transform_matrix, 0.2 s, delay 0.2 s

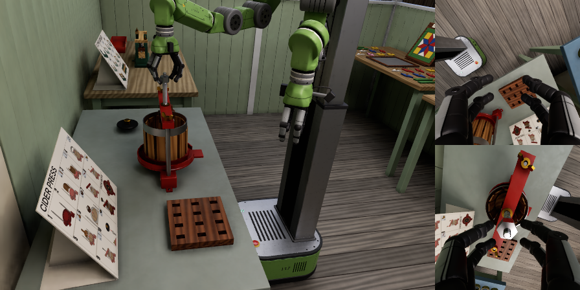R 579 126 384, -1 0 -100, -93 -35 0, 44, tips 18 -30 146, 18 30 147, -18 30 146, -18 -30 147. L 260 534 355, 0 0 -100, 54 84 0, 49, tips 19 33 147, 18 -32 147, -18 -33 147, -18 33 147. Base. Camera 648 1308 765, -20 -85 -48, -98 20 6
right matrix: 0.355 -0.935 -0.006 0.579 -0.935 -0.355 0.002 0.126 -0.004 0.005 -1.000 0.384; gripper: 0.044; thumb: 0.018 -0.030 0.146; index: 0.018 0.030 0.147; middle: -0.018 0.030 0.146; ring: -0.018 -0.030 0.147
left matrix: -0.845 0.536 0.003 0.260 0.536 0.845 0.001 0.534 -0.002 0.003 -1.000 0.355; gripper: 0.049; thumb: 0.019 0.033 0.147; index: 0.018 -0.032 0.147; middle: -0.018 -0.033 0.147; ring: -0.018 0.033 0.147
base: 0.000 0.000 0.000

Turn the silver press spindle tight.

right matrix: 0.975 -0.223 -0.005 0.567 -0.223 -0.975 0.003 0.120 -0.006 -0.002 -1.000 0.384; thumb: 0.018 -0.031 0.146; ring: -0.018 -0.031 0.147
left matrix: -0.845 0.535 0.003 0.260 0.535 0.845 0.002 0.534 -0.002 0.004 -1.000 0.355; gripper: 0.050; index: 0.018 -0.033 0.146
